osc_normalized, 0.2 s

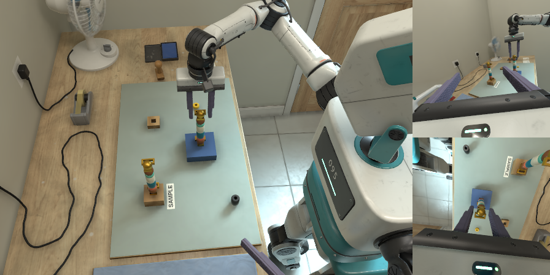R 421 -308 209, 0 0 -100, 100 -3 0, 46. L 424 175 293, 56 -83 -7, -83 -55 -6, 128. Base. Camera 488 386 1015, -7 -60 -80, -99 11 1

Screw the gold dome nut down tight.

[0.001, -0.002, 0.002, -0.001, -0.001, 0.621, 0.29, 0.000, 0.000, 0.000, 0.000, 0.000, 0.000, -1.00, 0.000, 0.000, 0.000]
